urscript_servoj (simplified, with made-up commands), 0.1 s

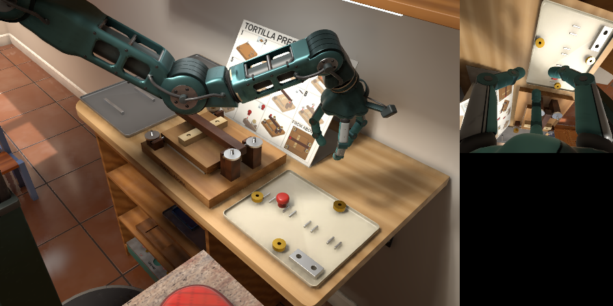R joints 49 51 63 19 -78 154, 518 -434 175, 0 1 -100, -93 36 1, 46, tips 0 -31 152, 28 16 152, -27 15 153. Torso joints 749. Base. Camera -172 -780 723, 57 55 -61, 69 -72 -1
servoj([0.8639, 0.8886, 1.1028, 0.3330, -1.3621, 2.6905])
rq_move(175)
set_thumb([0.000, -0.031, 0.152])
set_index([0.028, 0.016, 0.152])
set_middle([-0.027, 0.015, 0.153])
set_torso([0.749])
set_base([0.000, 0.000, 0.0000])

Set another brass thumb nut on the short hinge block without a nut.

servoj([0.8955, 0.9622, 0.9615, 0.3311, -1.2896, 2.6688])
rq_move(176)
set_thumb([0.000, -0.031, 0.153])
set_middle([-0.027, 0.016, 0.152])
